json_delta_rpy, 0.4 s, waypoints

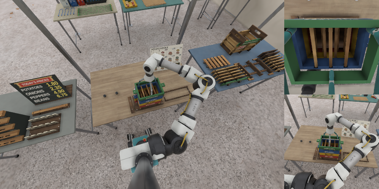R 520 -199 268, -2 -2 -100, -49 -87 3, 175, tips 0 -102 196, 87 51 197, -74 43 201. Base. Camera 97 -24 1053, 42 -11 -90, -26 -97 0

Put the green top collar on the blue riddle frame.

{"arm": {"position": {"x": 0.3, "y": 0.4, "z": -23.7}, "rotation": {"roll": 0.1, "pitch": 0.4, "yaw": 0.4}, "thumb": {"thumb_x": 0.0, "thumb_y": -5.0, "thumb_z": -2.0}, "index": {"index_x": 37.1, "index_y": 0.3, "index_z": -19.1}, "middle": {"middle_x": -52.0, "middle_y": 21.9, "middle_z": -29.0}}, "base": {"forward": -0.1, "left": 0.0, "turn_left": 0.0}}
